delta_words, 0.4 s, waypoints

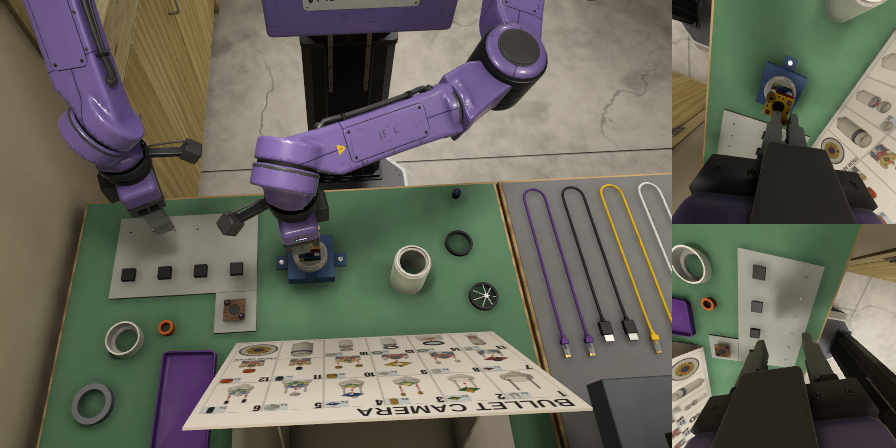R -283 675 376, 0 100 0, -41 0 91, 50. L -58 683 326, 0 100 0, 24 0 -97, 11. Base. Camera 796, 0 89 46, 100 0 0

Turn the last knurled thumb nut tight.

R right 0 tipaway 0 L down 1 ccw 59 open 15 B500500500
